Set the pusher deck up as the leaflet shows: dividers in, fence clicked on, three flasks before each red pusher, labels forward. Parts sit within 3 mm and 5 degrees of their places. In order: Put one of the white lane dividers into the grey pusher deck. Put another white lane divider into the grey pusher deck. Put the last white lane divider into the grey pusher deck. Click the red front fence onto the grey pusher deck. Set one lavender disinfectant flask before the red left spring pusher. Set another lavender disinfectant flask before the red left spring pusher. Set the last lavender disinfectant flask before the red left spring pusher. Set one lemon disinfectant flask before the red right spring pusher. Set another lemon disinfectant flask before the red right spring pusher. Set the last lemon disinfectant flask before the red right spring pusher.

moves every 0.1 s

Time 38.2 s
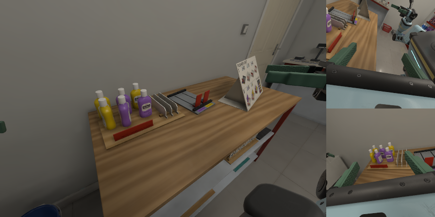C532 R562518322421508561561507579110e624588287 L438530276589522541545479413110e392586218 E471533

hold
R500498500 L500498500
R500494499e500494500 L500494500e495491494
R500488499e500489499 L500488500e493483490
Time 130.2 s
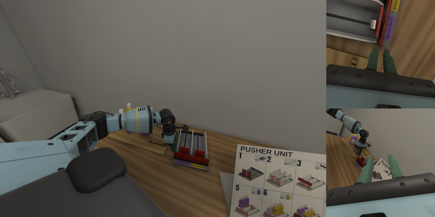C531 R588563264459500591565430529036e601602148 L517634364520598495474501403014e433576343 E541531

L515491489499500499500e509497503
L529497486498500494500
L540497487497500489486
L545497489497499487500
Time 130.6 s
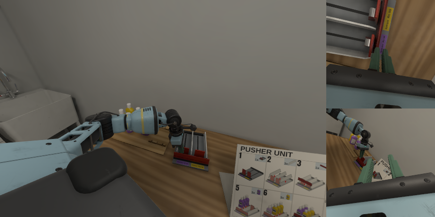C531 R588563263459500591565430529036e601602147 L528632359528596493474500403007e438577344 E541531

L544498491497499487500
L533504493497499490500
L519510497498500494500
L508513500500500497500
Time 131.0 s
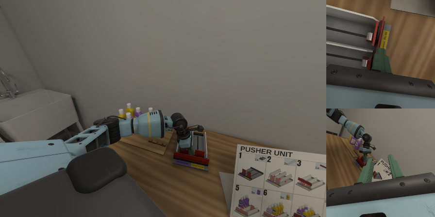C531 R588563263459500591565430529036e601602147 L542633356541591489475500403000e445581343 E541531

L503514501
L500509501
L500503500
hold
hold
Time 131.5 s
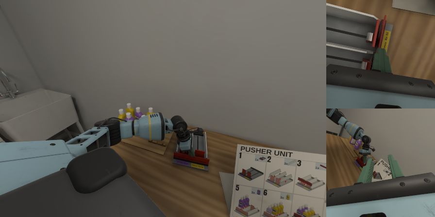C531 R588563263459500591565430529036e601602147 L543637357542590490476501403000e445583342 E541531

L500505500499500499514
L500509500
L500510500
L500510502
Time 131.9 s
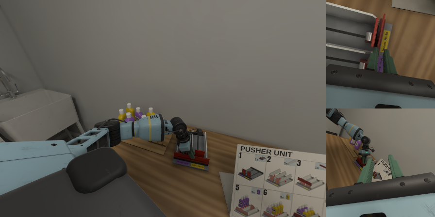C531 R589563264459500591565430529036e601602148 L543639357543589489476500403013e445584342 E541531

L500513502
L500516502
L500517502
L500516502
hold
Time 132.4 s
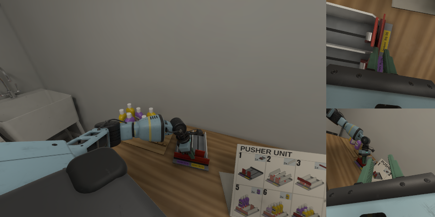C531 R589563264459500591565430529036e601602148 L544639357544589490476501403013e446584342 E541531

hold
L500503500
L499489499
L499472498
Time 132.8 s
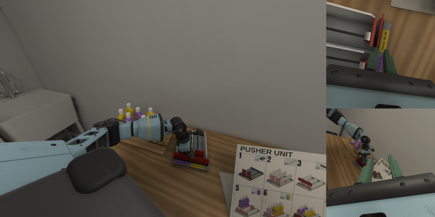C531 R588563263459500591565430529036e600602147 L542637355543590489476500403014e444583341 E541531

L500457498
L499455497
L500458498
L501465500
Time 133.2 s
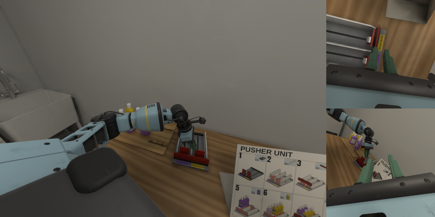C531 R588563263459500591565430529036e601602147 L543618355543590490476500403014e443577344 E541531

L500476501
L500488500
hold
hold
hold
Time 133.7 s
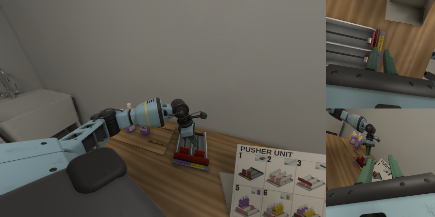C531 R588563263459500591565430529036e601602147 L543613355543590489475500403014e444574345 E541531

hold
Le499496501
Le498488503
Le497482504
Le498479505
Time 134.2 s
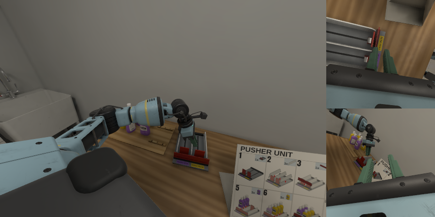C531 R589563264459500591565430529036e601602148 L543614355543590489475500403014e443570346 E541531

Le498479504
L499500500e499479504
Le499479503
Le500480503
